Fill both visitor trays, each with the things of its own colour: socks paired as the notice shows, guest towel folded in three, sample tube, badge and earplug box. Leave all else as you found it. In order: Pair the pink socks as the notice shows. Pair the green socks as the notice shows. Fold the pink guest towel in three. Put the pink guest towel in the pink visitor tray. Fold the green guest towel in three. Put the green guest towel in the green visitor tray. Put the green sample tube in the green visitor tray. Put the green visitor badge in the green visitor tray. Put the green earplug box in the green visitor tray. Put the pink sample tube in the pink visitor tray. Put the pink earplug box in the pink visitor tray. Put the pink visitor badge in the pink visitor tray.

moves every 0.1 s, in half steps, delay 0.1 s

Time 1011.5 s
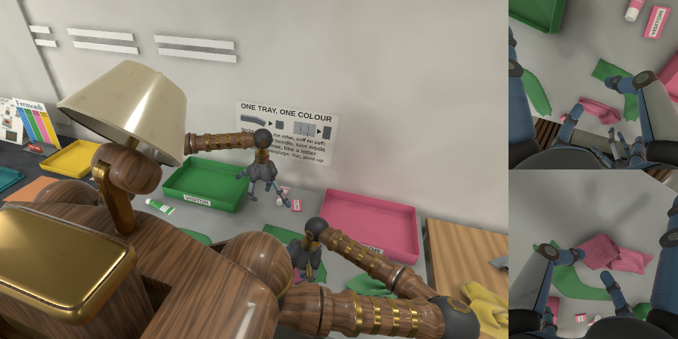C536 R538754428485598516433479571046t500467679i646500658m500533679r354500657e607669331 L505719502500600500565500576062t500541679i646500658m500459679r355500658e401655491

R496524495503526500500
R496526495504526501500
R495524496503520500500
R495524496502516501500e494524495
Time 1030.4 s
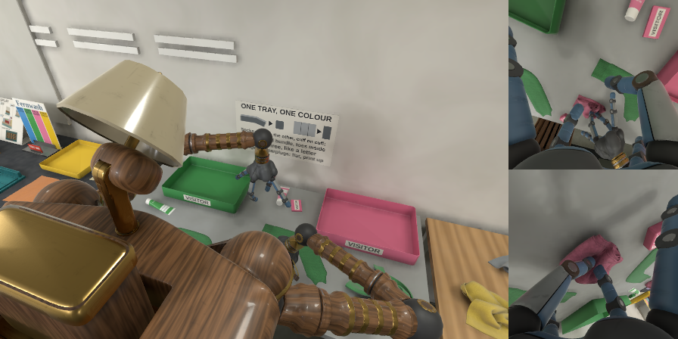C536 R511766444455587521421450536001t500492681i641500662m500513682r361500664e601691343 L505719502500600500565500576062t500541679i646500658m500459679r355500658e402655491

Ri492500506r506500504
Ri492500506r504500502
Ri492500505
Ri495500503r497500498
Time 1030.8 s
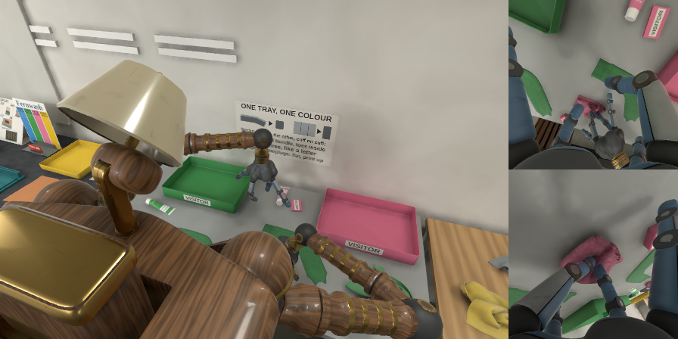C536 R511766444455587521421450536001t500492682i632500669m500513683r374500673e601691343 L505719502500600500565500576062t500541679i646500658m500459679r355500658e402655491

Ri498500501r496500497
Ri496500502r496500497
Ri495500503
hold
Ri496500502
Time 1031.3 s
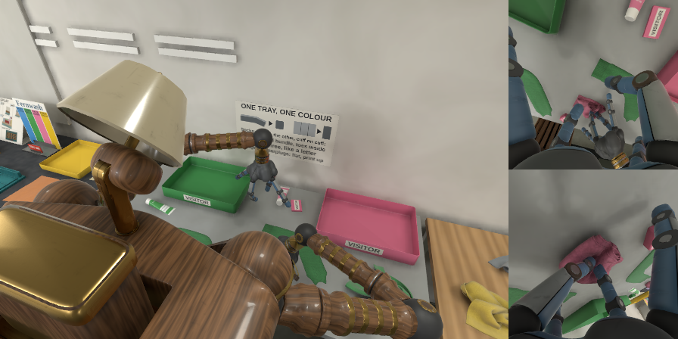C536 R511766444455587521421450536001t500492682i625500673m500513683r377500675e601691343 L505719502500600500565500576062t500541679i646500658m500459679r355500658e402655491

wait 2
Ri497500501
hold
Ri497500501
Ri497500501
Ri497500501
hold
R497498500500498497500
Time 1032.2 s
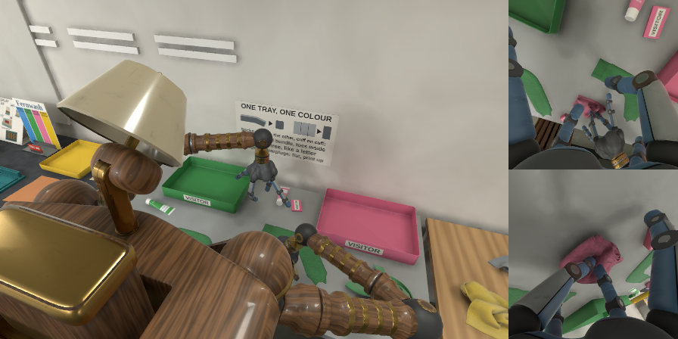C536 R511766444455587521421450536001t500492682i616500677m500513683r377500675e601691343 L505719502500600500565500576062t500541679i646500658m500459679r355500658e402655491

R497496500497498493500
R496494499495500489500e503478537
R493490500493500485500
R494488501491500481500
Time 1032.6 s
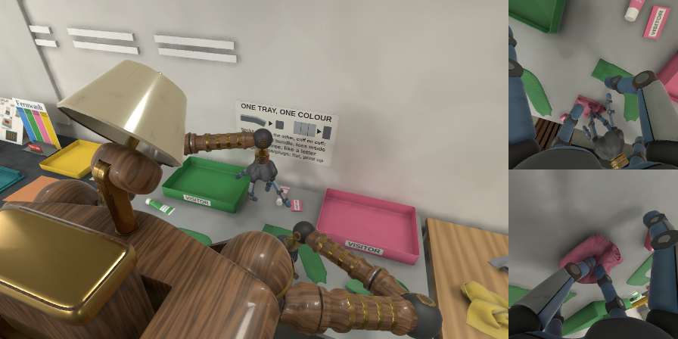C536 R511766444458589519419454537001t500492682i615500677m500513683r377500675e601688347 L505719502500600500565500576062t500541679i646500658m500459679r355500658e402655491

R493488503492500480500
R493488500492500480500
R494488501491500481500
R494490501491500481500
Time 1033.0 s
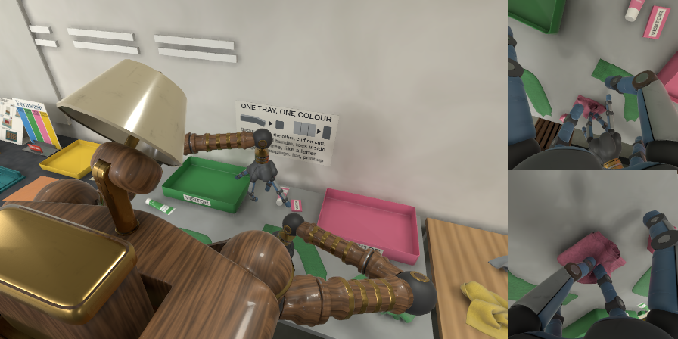C536 R511764444472595513413469539001t500492682i615500677m500513683r377500675e602682360 L505719502500600500565500576062t500541679i646500658m500459679r355500658e402655491

R494490501492500480500
R494490501493500483500
R496492499495500489500
R497496498496500495500
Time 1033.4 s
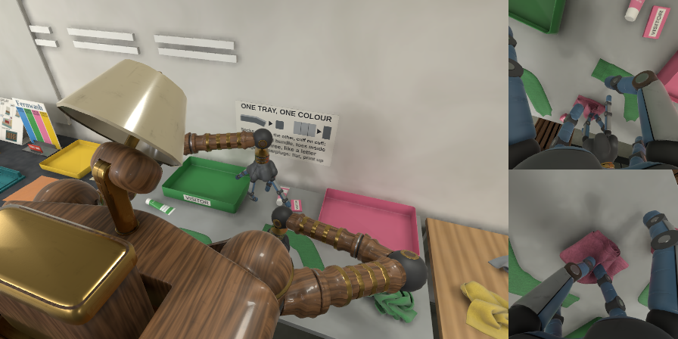C536 R511762444485599507410483541001t500492682i615500677m500513683r377500675e600676372 L505719502500600500565500576062t500541679i646500658m500459679r355500658e402655491

hold
hold
hold
hold
R498498499499500494500
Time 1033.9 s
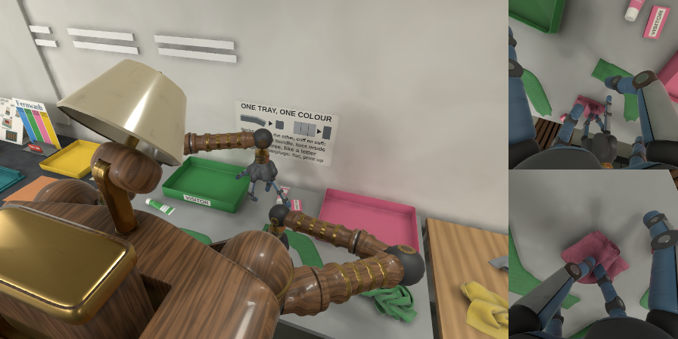C536 R511761444487599506410486541001t500492682i615500677m500512683r377500675e599675375 L505719502500600500565500576062t500541679i646500658m500459679r355500658e402655491

R498496499497500490500
R498496499495498486500
R501496498493500485500
R501494498493500483500
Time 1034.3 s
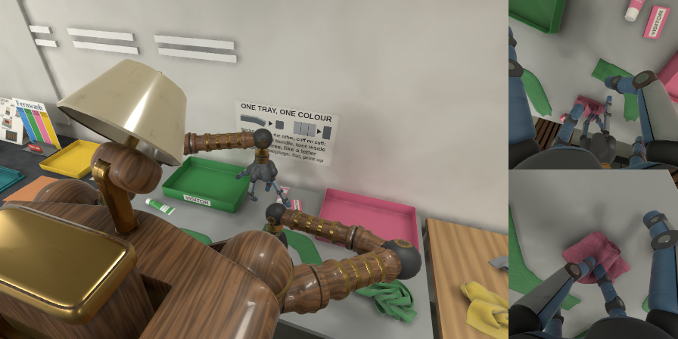C536 R511761444493600503409492541001t500492682i615500677m500512683r377500675e598673379 L505719502500600500565500576062t500541679i646500658m500459679r355500658e402655491

R501494498491500479500e474474563
R500494497491500479500
R500494497491500479500
R501496498491500479500
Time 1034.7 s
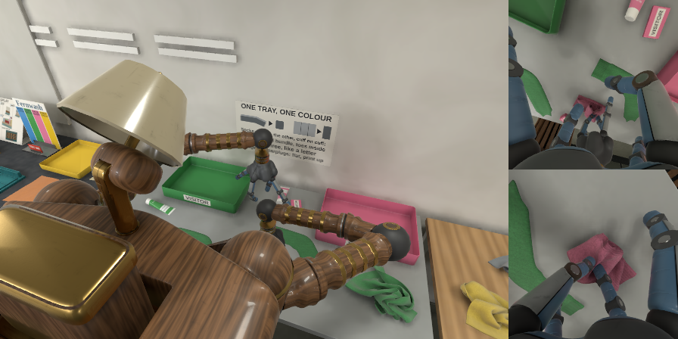C536 R513760443507600497409508541001t500492682i615500677m500512683r377500675e593668391 L505719502500600500565500576062t500541679i646500658m500459679r355500658e402655491

R501496498491500479500
R497498498491500479500
R496500499492500480500
R496502499492500480500e459488554
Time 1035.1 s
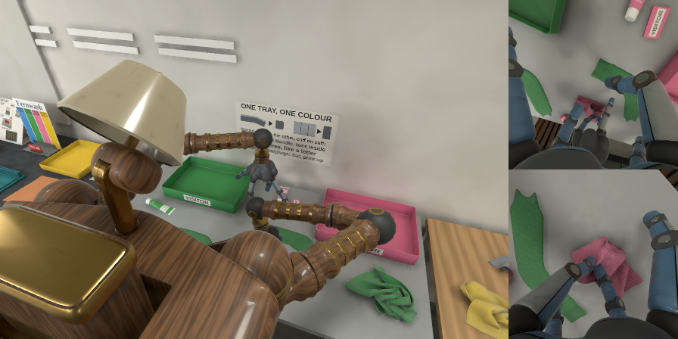C536 R514760443523597490412525540001t500491682i615500677m500512683r377500675e586665403 L505719502500600500565500576062t500541679i646500658m500459679r355500658e402655491

R496504499491500479500
R493506500490500480500
R492506501490500480500
R492506501491500479500e446486555
